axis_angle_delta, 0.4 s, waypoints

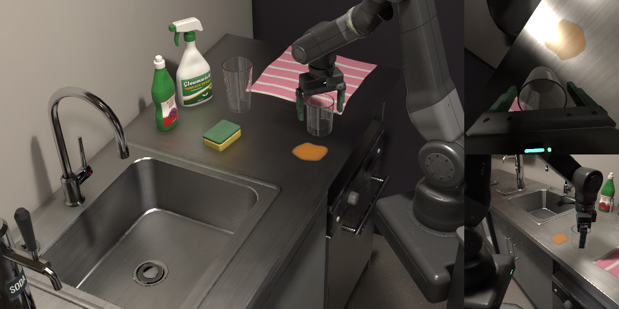R 454 162 970, 0 0 -100, 0 100 0, 104. Camera -1031 797 2077, 77 -20 -61, -29 -96 -5

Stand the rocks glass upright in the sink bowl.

position: 0.0 0.0 0.0; rotation: -0.89 0.40 0.21 0.2; gripper: 6.4
